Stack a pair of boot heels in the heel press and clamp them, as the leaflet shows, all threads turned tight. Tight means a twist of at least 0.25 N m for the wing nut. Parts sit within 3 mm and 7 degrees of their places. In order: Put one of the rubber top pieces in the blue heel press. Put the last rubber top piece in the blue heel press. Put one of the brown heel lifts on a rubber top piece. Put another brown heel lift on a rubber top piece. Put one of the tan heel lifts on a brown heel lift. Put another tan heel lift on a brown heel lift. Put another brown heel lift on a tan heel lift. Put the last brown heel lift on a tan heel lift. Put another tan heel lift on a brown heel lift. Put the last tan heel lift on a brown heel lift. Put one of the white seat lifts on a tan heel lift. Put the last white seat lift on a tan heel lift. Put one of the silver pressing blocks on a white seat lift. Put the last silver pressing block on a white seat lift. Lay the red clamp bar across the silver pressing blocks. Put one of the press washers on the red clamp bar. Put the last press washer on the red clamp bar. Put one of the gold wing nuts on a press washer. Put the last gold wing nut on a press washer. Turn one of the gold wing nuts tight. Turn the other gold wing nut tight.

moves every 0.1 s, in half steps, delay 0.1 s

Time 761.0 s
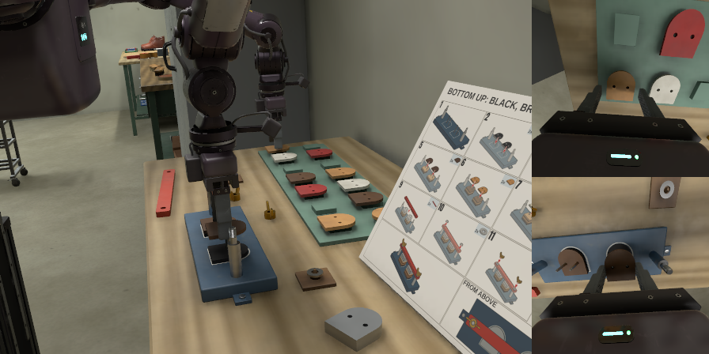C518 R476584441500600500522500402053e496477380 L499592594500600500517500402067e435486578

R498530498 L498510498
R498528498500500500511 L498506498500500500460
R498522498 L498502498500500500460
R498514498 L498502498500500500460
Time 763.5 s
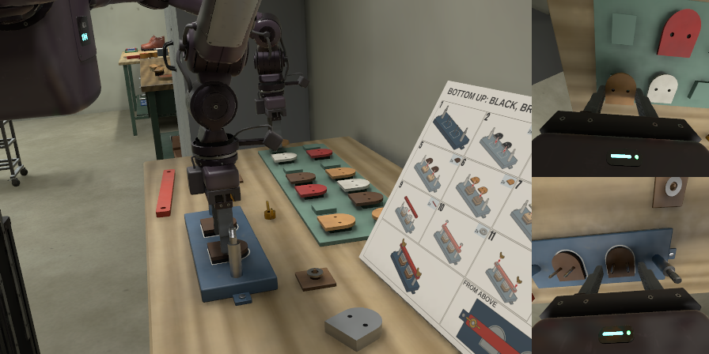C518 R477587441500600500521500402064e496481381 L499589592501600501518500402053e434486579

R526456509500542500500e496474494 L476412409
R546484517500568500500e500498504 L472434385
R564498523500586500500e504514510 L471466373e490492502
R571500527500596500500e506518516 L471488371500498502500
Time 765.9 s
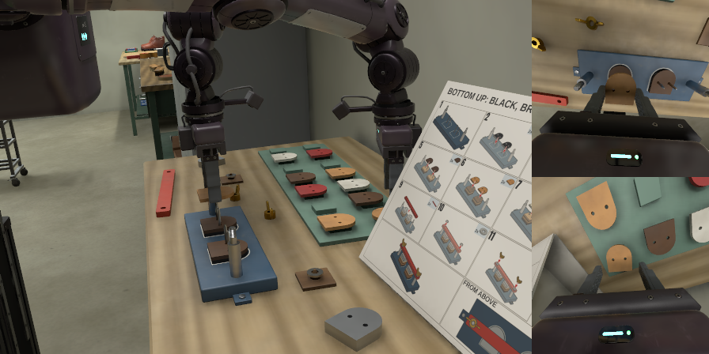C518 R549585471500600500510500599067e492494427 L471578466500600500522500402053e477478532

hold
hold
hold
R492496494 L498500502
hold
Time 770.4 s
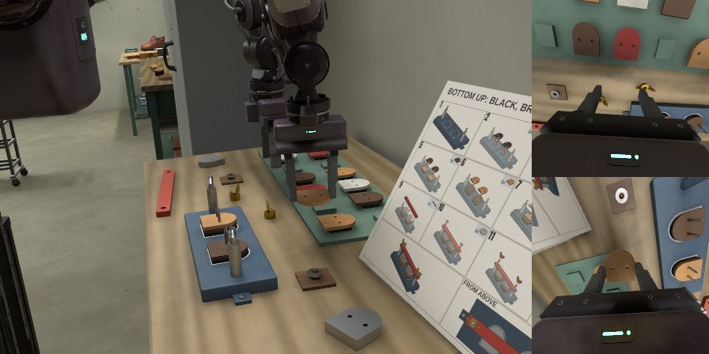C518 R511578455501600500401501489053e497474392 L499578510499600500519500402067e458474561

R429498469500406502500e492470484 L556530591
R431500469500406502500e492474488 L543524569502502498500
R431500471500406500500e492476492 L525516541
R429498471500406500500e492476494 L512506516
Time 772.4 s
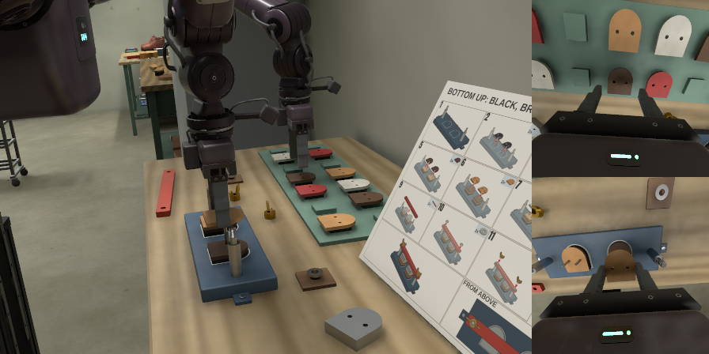C518 R476578441500600500521500402053e493461387 L511585530500600500518500402067e456477564

hold
R498504498 L498504498
R500512498 L498512498
R500516500 L498516500
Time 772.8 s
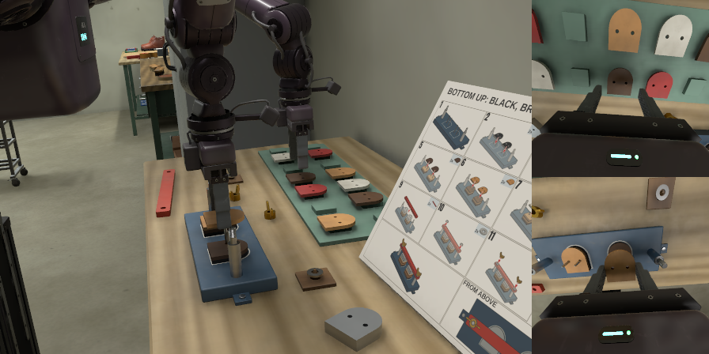C518 R476579441500600500521500402053e493461387 L511586530500600500518500402067e457478563

R498516500e508522500 L498516500
R498514498e508526494 L498518500
R498512498e506526492 L498520500
R498518498 L498518498
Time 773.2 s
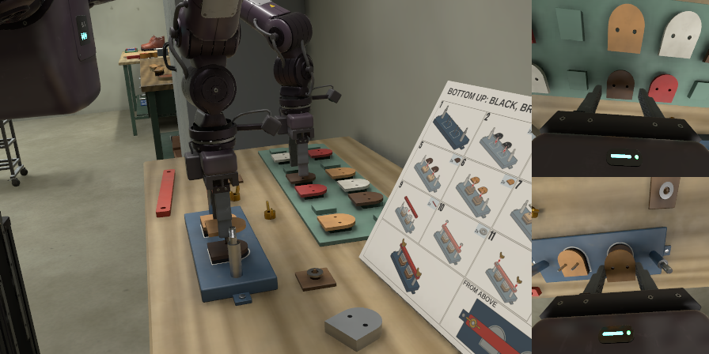C518 R476583441500600500521500402053e495465387 L511590530500600500518500402067e458479563

R498524498 L496514498
R498526498 L498510498
R498524498500500500511e506530500 L498508498500500500460
R498518498e506532490 L498504498500500500460
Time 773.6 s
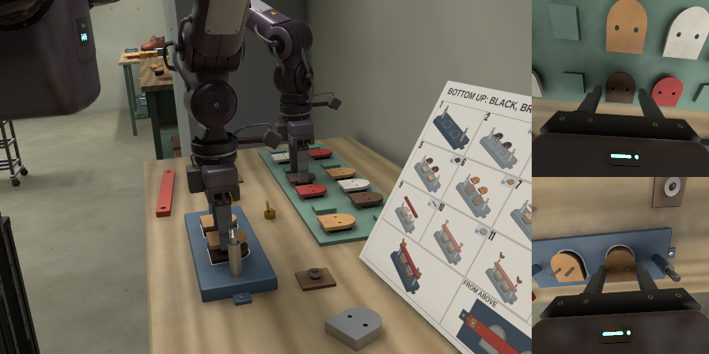C518 R476588441500600500521500402053e496470388 L511594530500600500518500402067e458482562

R498510498e502526492 L498502498500500500460
R498504498e500514496 L498500498500500500460
R498500498 L496500498500500500490
L498500500500500500490
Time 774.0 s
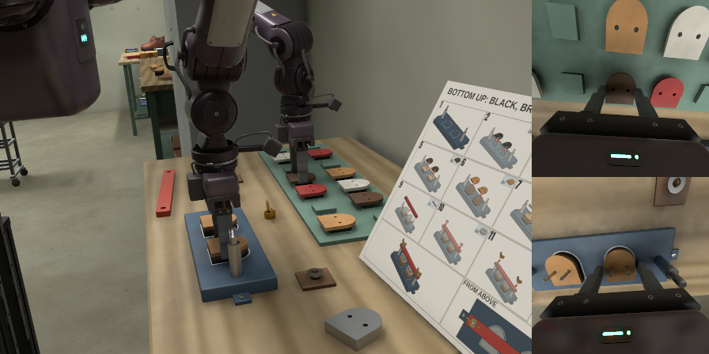C518 R476590441500600500522500402064e497476386 L511594530500600500518500402053e459482562

L498500500500500500490
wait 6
R498488500 L496488496
R498470500 L492472490
R500442498 L483442474
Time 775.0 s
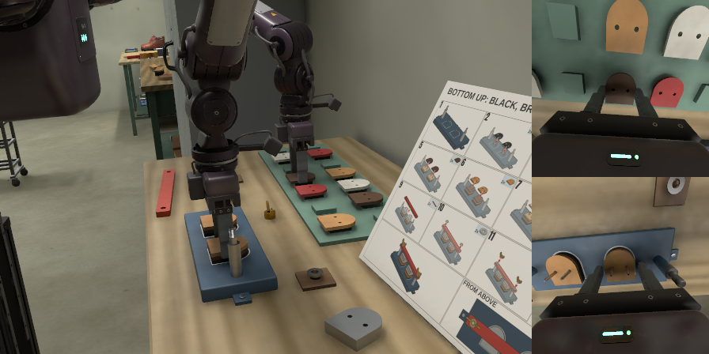C518 R476590441500600500522500402064e497475386 L511594530500600500518500402053e458482562

R504422494500500500503 L467418453
R520426484 L451414429500498500500e494458498
R543442475 L442426409
R573468461500502500500 L438454399
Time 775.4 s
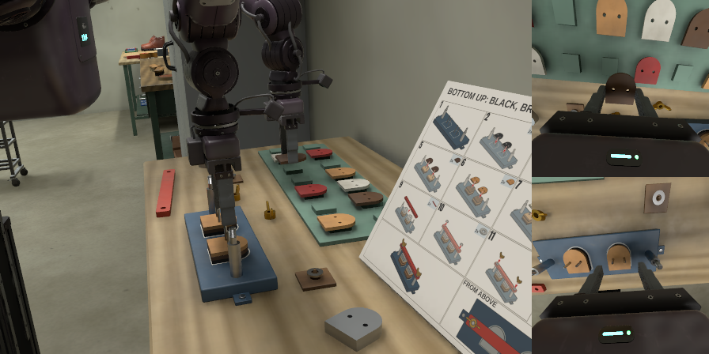C518 R479575440500600500521500402067e493465379 L504578520501600500519500402053e455474564

R595492452 L438484399500498502500
R605500448500502500500e481496456 L438498397
R605500448e487510464 L436500399500498502500
R603496448500502498500e493522468 L432498399e549500437
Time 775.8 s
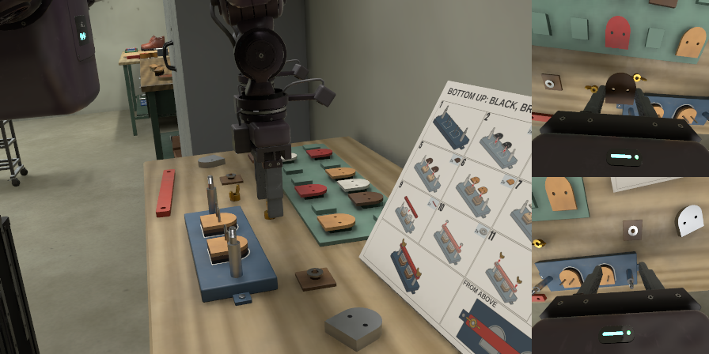C518 R498571430499600500520500402067e488463368 L491572498500600500520500402053e461472558

R599498448e498520482 L432498401e549502429
R589498454500502498500e502522492 L438498407500498500500e547508427
R573500463e506522498 L446502417e539512427
R544500479498502500500e506514504 L459512439e529516443
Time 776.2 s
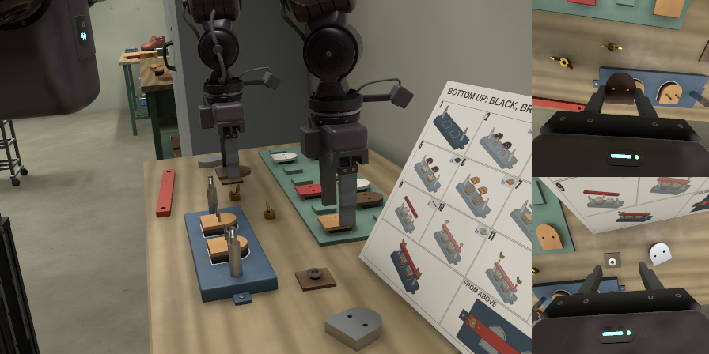C518 R521571419500600501519501402067e487467362 L477572476500600501521501402053e472473542

R520498490e506506508 L473522463e519520462
R506496500e504500506 L486524486e510518482
R498496504500500498500 L494520498
hold
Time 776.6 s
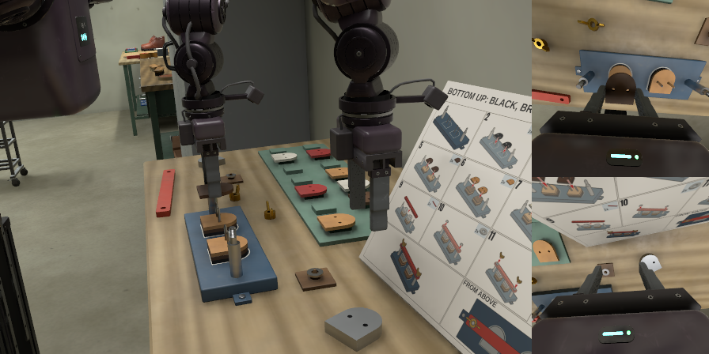C518 R528571415499600500518500402067e487469362 L471576466500600501521501402053e477477532

R498500500 L498502502
hold
hold
L498500502
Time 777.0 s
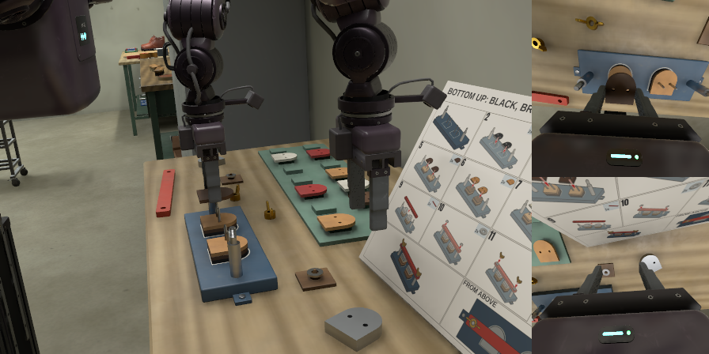C518 R528571415500600500518500402067e487469362 L471578466500600500521500402053e477478532

hold
R496498504
R496496506 L498500504
hold
hold
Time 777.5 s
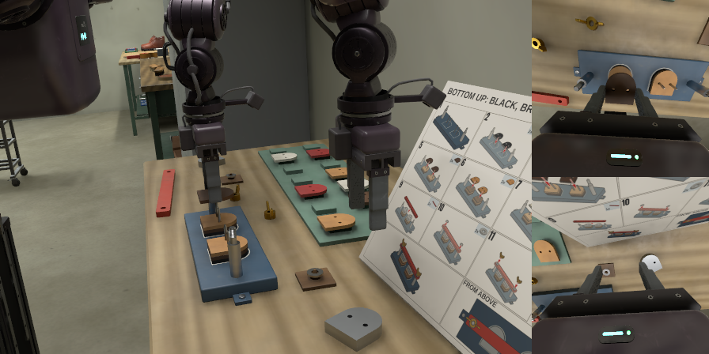C518 R527571416500600500518500402067e487469362 L471578466500600500521500402053e477478532

hold
L496506502
L496512502
L498514502
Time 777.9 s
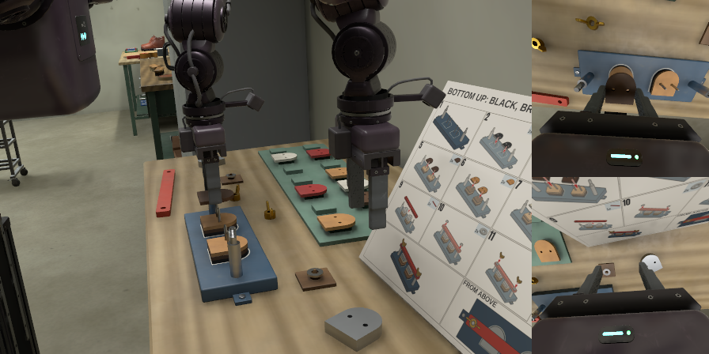C518 R527571416500600500518500402067e487469362 L471579467500600500521501402053e477478532

L498514502
L498514500
L498514500
L498520502
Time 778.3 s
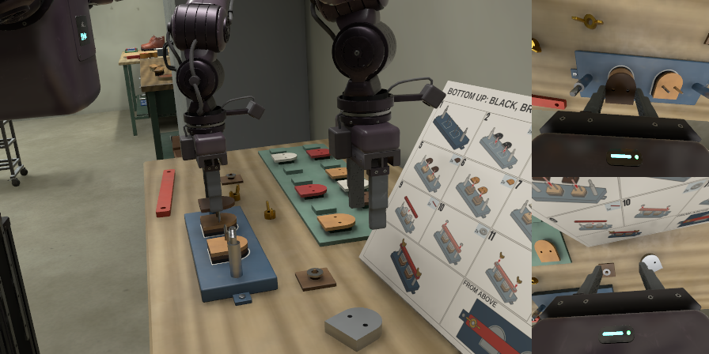C518 R528571416500600500518500402067e487469362 L471583467500600500521500402053e477480532

L498528502
L498526502
L498518502498500500511
hold
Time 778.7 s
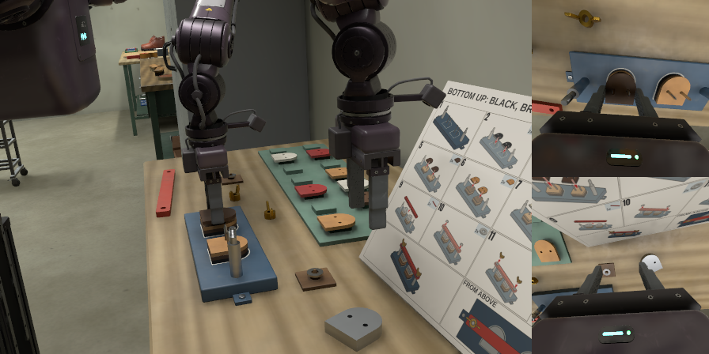C518 R528571416500600500518500402067e487469362 L471588467500600500521500402053e478484531

hold
L496500502
hold
hold
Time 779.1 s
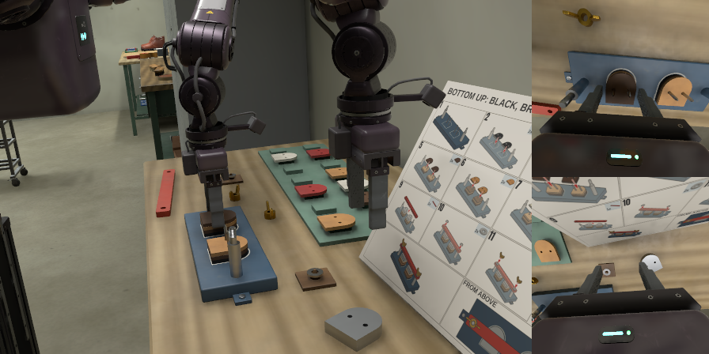C518 R527571416500600500518500402067e487469362 L471589467500600500521500402064e478485531

L498496500
L498482500
L502466502
L514456508
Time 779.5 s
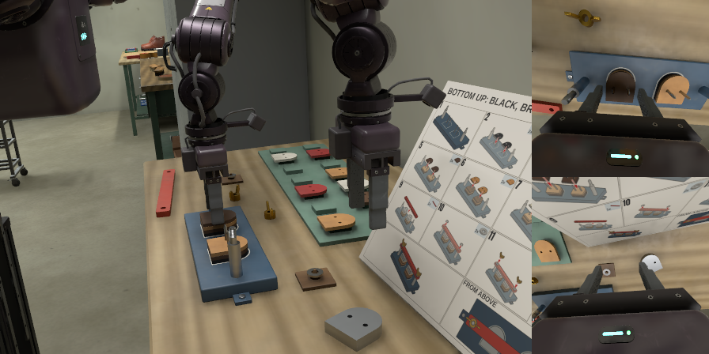C518 R528571416500600500518500402067e487469362 L471586467500600500521500402064e478484532

L532456515500500500503
L564472525e488472524
L593492536500502500500e490482520
L611502544500504500500e492490518
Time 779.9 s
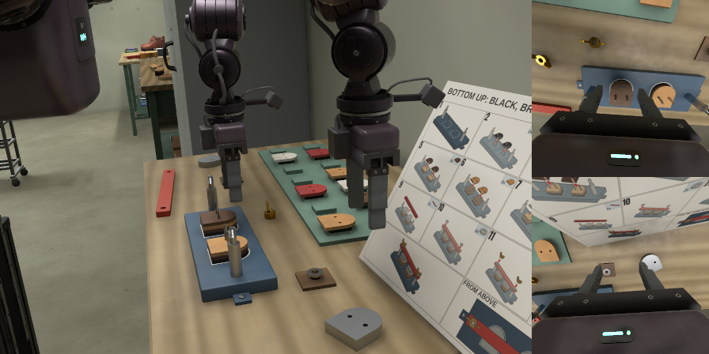C518 R527571416500600500518500402067e487469362 L482579471500600500521500402064e476478536

L617508546500504498500
L619510546500504498500
L619510546500504500500
L617512546500504500500
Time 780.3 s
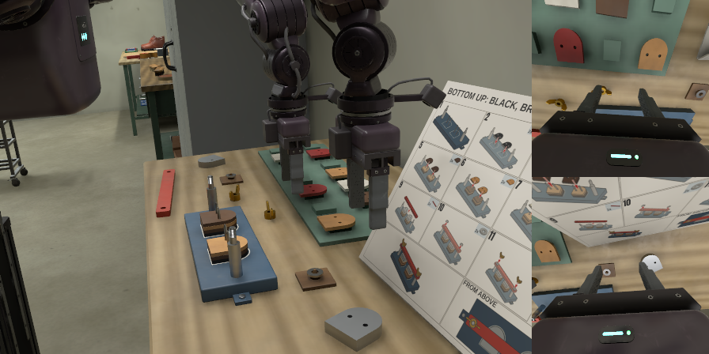C518 R528571416500600500518500402067e487469362 L509581481499600500518500402067e475477538

L615514544500504498500
L607512542e519516446
L589510536500502498500
L558506521
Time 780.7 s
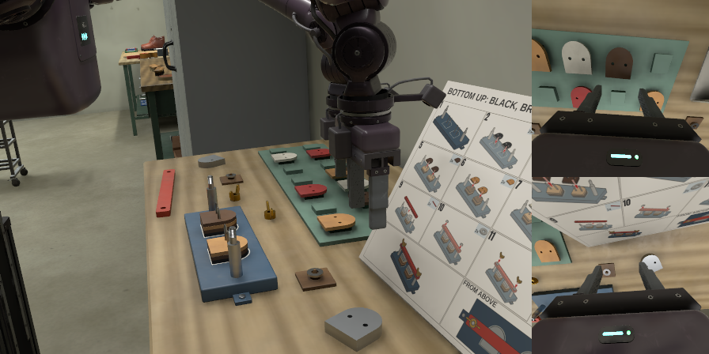C518 R528571416500600500518500402067e487469362 L534584490499600500515500401067e478480529

L526502511
L506500504
L498500502
hold
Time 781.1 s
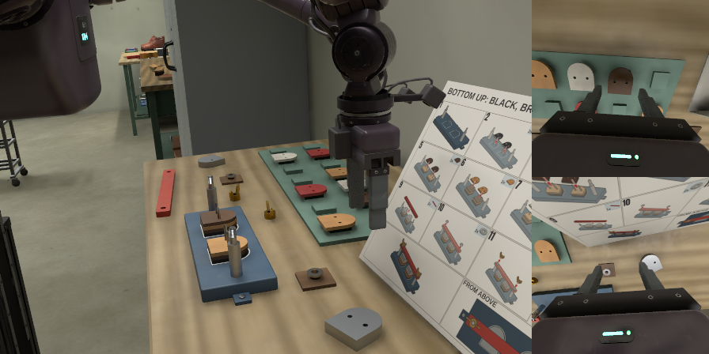C518 R527571416500600500518500402067e487469362 L540585492500600500515500401067e480482524

hold
hold
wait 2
L494498500
hold
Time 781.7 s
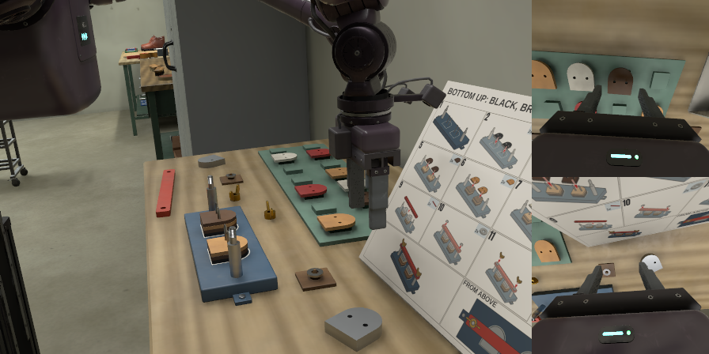C518 R528571416500600500518500402067e487469362 L540585492500600500515500401067e480482524

hold
hold
L498508502
L498518504
L496526502
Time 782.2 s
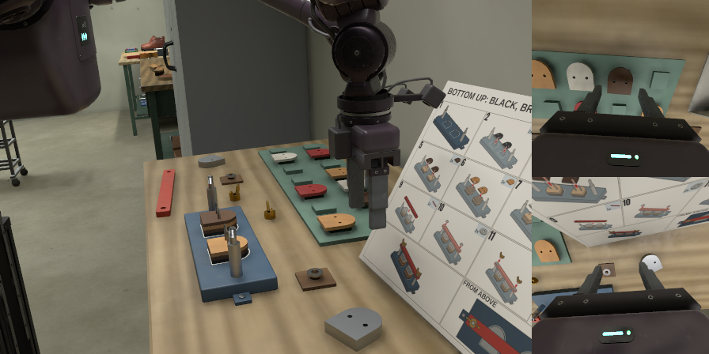C518 R527571416500600500518500402067e487469362 L540586492500600500515500401067e480483524

L496530502
L496528502
L498520502500502500460
L498512502500502500460
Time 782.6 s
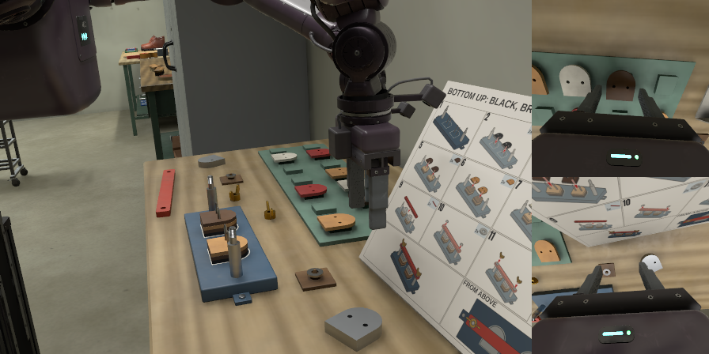C518 R528571416500600500518500402067e487469362 L540592492500600500515500401067e480487522

L496506502500500498460
L496502502
L496500502500500500460
L496500502500500500490
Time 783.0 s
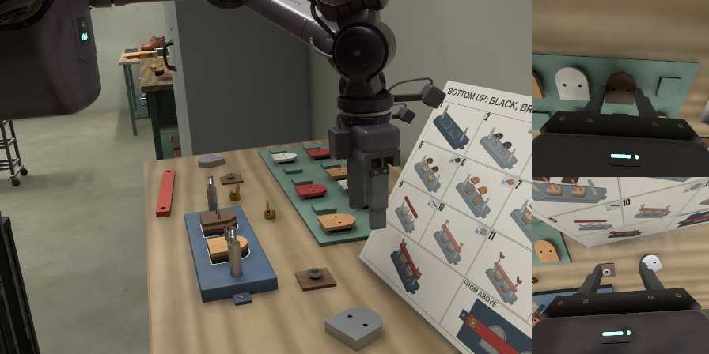C518 R527571416500600500518500402067e487469362 L540594492500600500514500401053e480488522

L496500502500500500490
L496500502500500500490
hold
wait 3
L494484500
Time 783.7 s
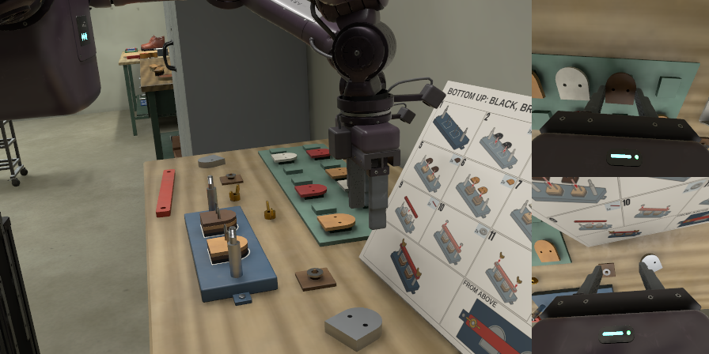C518 R527571416500600500518500402067e487469362 L540594492500600500514500401053e480488522

L486464494
L466434477498498500500
L441418457
L417438438500498500500
